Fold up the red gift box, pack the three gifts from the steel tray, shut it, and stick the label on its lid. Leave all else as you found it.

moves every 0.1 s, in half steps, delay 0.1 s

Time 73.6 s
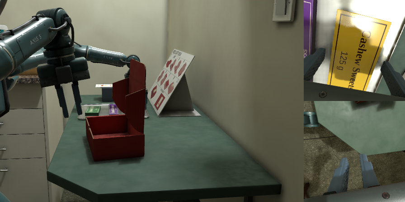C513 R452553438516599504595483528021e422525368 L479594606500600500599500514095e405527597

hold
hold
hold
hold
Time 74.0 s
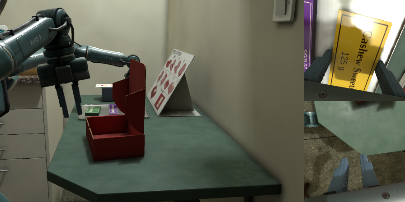C513 R452553438516599504594483528021e422525368 L479594606500600500599500514075e405527597

L502500501500500500494
hold
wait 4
L498446496
L493396486
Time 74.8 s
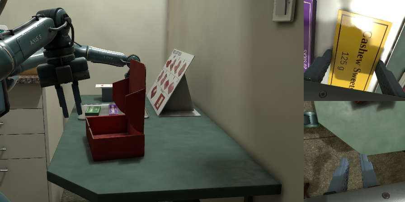C513 R452553438516599504595483528021e422525368 L479591606500600500599500514075e405526597

L473394449500498500500
L451434414500494500500
L439468392501494498500
L434484381499494497500e451474521
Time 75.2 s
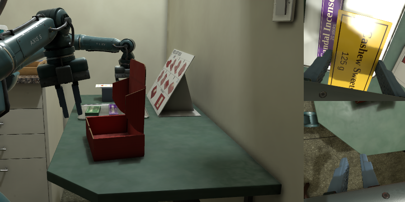C513 R452553438516599504595483528021e422525368 L470574591502600501599498517075e395517601

L433494378498494499500e464478512
L433496378498492499500e478480505
L433496378500492500500e489480498
L434494377501494498500e499476490
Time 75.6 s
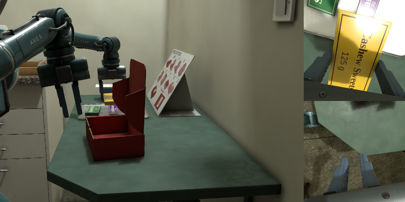C513 R452553438516599504595483528021e422525368 L458573569503600501598497521075e390513602

L434494377499494497500e507472481
L434494377498494499500e517468473
L438494374498494499500e532462458
L450496370499494497500e544456443
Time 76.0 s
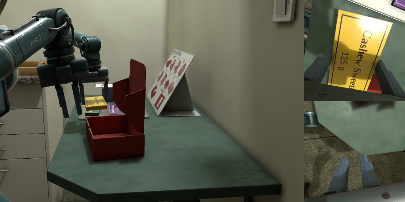C513 R452553438516599504595483528021e422525368 L443572540505600502596495526075e393505596

L479496367500496496500e562454419
L510498366500498496500e574462400
L543502371499498494500e579476389
L569506383499500494500e575494387
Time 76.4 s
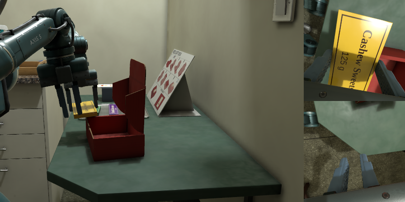C513 R452553438516599504595483528021e422525368 L442571516508600503596492528075e403498583

L595510402
L605512425499500497500
L573508457
L530502483
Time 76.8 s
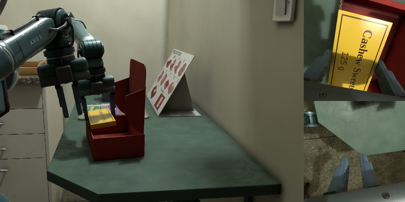C513 R452553437516599504595483528021e422525368 L461573497509600504596490528075e419501559

hold
hold
L512536508498500503500
L522570514497498508500
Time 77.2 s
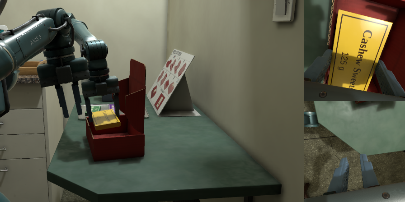C513 R452553437517599504594483528021e422525368 L463576497510600503596490528075e420503559

L520590513497498512500
L509584504495500516500
L502560501
L500532500498500503510
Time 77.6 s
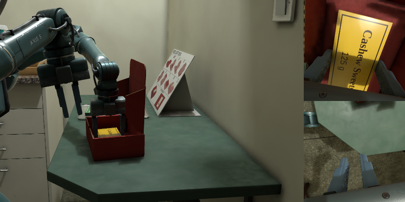C513 R452553437516599504595483528021e422525368 L465592499500600500596500529075e425512559

L499512497e500498496
hold
L500500500
hold
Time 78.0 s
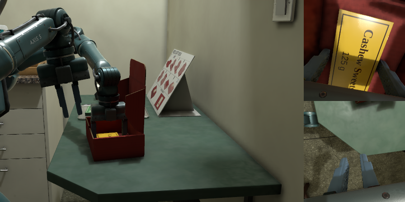C513 R452553438516599504594483528021e422525368 L465594499500600500596500529085e426514558

hold
L500458500502500494500
L498418499503500488500
L494398498504500486500
L484408502505500489500
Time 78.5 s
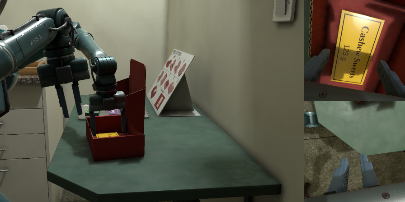C513 R452553438516599504594483528021e422525368 L465583499506600501596494529085e423509559

L446438520
L402470541501500498500e447458561
L390490567e436470585
L403494587500500504500e430488598
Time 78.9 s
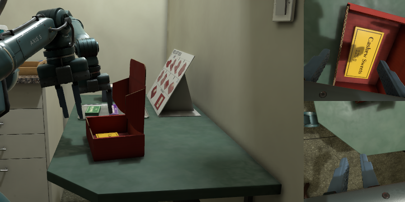C513 R452553438516599504595483528021e422525368 L448571507511599503595489528085e411497571

L429498609497500508500e426510607
L450500625499502509500e419528610
L469504632499504509500e416544605
L481508636500508507500e415554595
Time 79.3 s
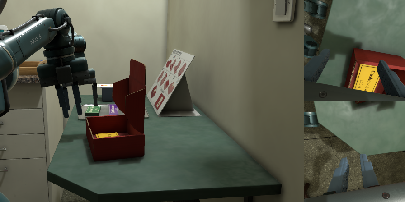C513 R452553438516599504595483528021e422525368 L437571531506600501596494527085e394502593

L490508637498510506500e414560582
L495510637500512504500e415562569
L496510638501512506500e422562554
L498510639501514506497e429564544
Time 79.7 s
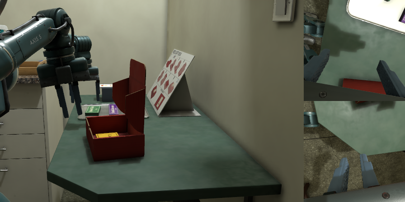C513 R452553438516599504595483528021e422525368 L436573560503600500598497519085e376515608

L498510639501514506500
L496512638502512504500
L497524629501512503500
L498534613501512503500
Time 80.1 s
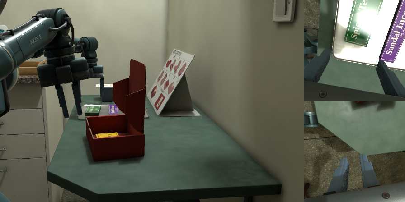C513 R452553438516599504594483528021e422525368 L435574584502600499599498511082e367525613

L499528571
L499512528
L500502504502500501500
hold
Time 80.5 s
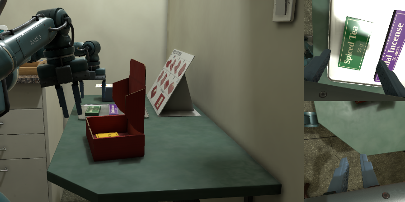C513 R452553437516599504595483528021e422525368 L435578596500600500600500507082e362530615

L501506503
L501528506
L500550507
L500562507
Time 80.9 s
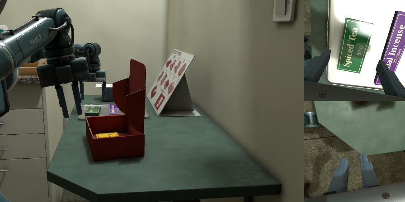C513 R452553438516599504595483528021e422525368 L435584597500600500600500507082e362531615

L500560504
L499544502
L500526500
hold
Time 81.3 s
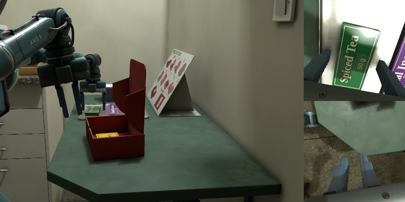C513 R452553438516599504594483528021e422525368 L435593598500600500600500507082e362533615

L500502500
hold
L500500500500500500472
hold
hold
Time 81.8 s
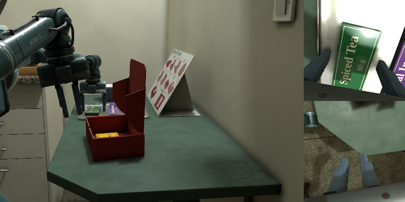C513 R452553438516599504594483528021e422525368 L435594598500600500600500507080e362533615

hold
hold
hold
hold
L500500500500500500495
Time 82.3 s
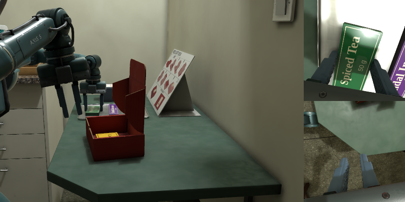C513 R452553438516599504595483528021e422525368 L435594598500600500600500507057e362533615

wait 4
L499446497
L500396486
L500396448501496498500
L502432408501490498500
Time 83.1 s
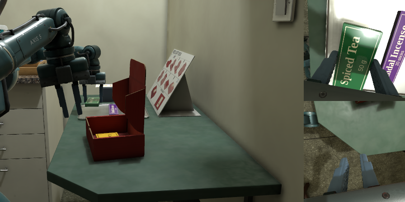C513 R452553438517599504594483528021e422525368 L435578593501600500600499508057e363530615

L502464382501488498500
L503482371499488497500
L503492366499488497500
L503494366499488497500e571448467
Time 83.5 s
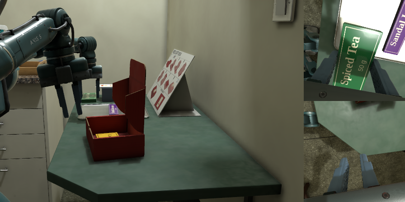C513 R452553438516599504595483528021e422525368 L436573567502600501599497517057e374522611

L503494366499488497500e578444457
L503492366498488496500e581442445
L506494366498488496500e587444432
L513494366499490494500e588446419
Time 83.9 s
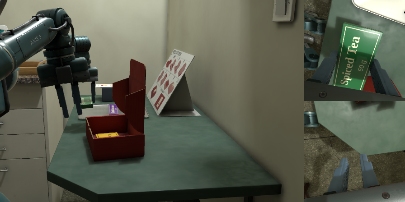C513 R452553438516599504595483528021e422525368 L436572543504600502597496524057e387513604

L522498367502494494500e591454407
L534498370500496493500e586464396
L553502377500498493500e581476393
L573506390499500494500e573492395
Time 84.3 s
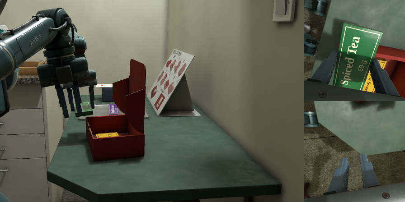C513 R452553438517599504595483528021e422525368 L443571513508600503595491529057e409502579

L596508410
L604510431
L573508461
hold
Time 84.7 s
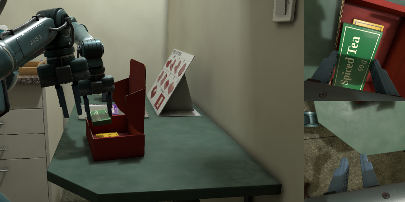C513 R452553437516599504595483528021e422525368 L460573498509600503595491529057e419504564

hold
hold
hold
hold
L512528500
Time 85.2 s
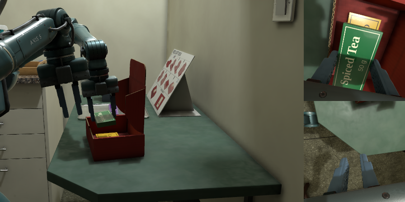C513 R452553438516599504595483528021e422525368 L461573498510599503595490528057e421505562

L521556501500500504500
L518572502497500512500
L511568502494500517500
L503550502
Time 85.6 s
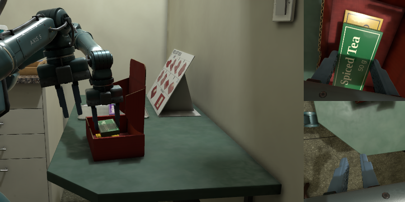C513 R452553437516599504595483528021e422525368 L464583498506600502596494529057e424511560

L500530500500500504510
hold
L500504500
hold
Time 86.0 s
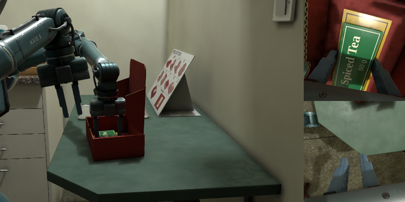C513 R452553438516599504595483528021e422525368 L464590498500600500596500529067e426517560

hold
hold
L498466499500500496500
L498432499501500491500e482456502
L496416500503500488500
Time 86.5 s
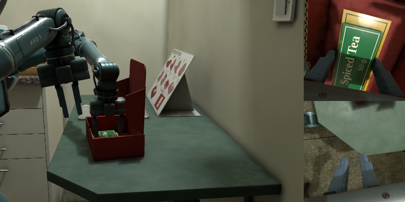C513 R452553438516599504595483528021e422525368 L464586498502600500596498529067e425512561

L486424503504500486500
L448448519504500491500
L409474541
L398490565
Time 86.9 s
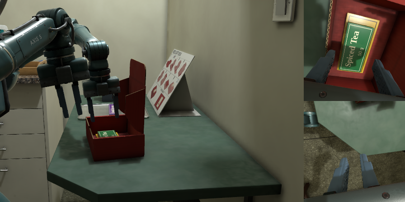C513 R452553437516599504595483528021e422525368 L460573499510599503595490528067e420505564

L408494583500500504500e436488592
L432496601498500506500e429504599
L454500616497500508500e424524603
L479504625499502509500e424538596
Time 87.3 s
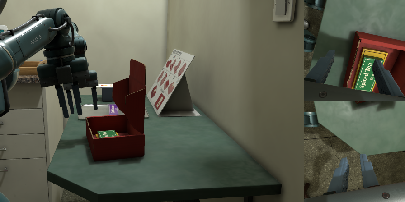C513 R452553437516599504595483528021e422525368 L440571519509600502595491528067e402504588

L500506626499504509500e428544582
L518506626500506507500e436546566
L530508627500508504500e445544552
L536508625501508503500e453538539
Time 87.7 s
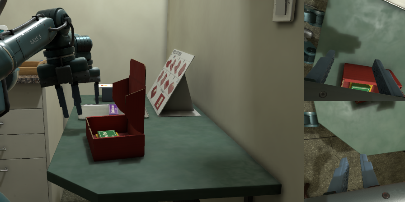C513 R452553438516599504594483528021e422525368 L440571542505600500596496526067e391511601

L537508624501508503500
L536508625502506504500
L536508625501506503497
L537508624501508503500
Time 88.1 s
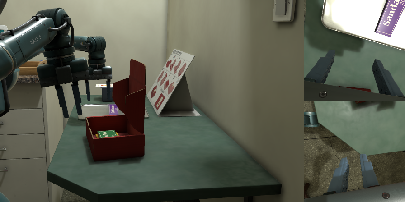C513 R452553438516599504595483528021e422525368 L449573571502600500598498520067e381520609

L537510624501508503500e498510503
L535522615501508503500
L530532601501506503500
L516526563
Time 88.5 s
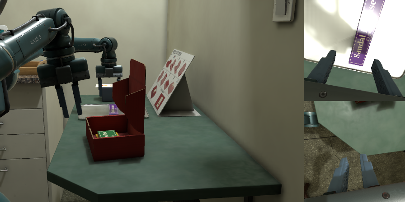C513 R452553438517599504594483528021e422525368 L456576595500600499599500515064e382523609

hold
L502502504
L502502501
L502506501
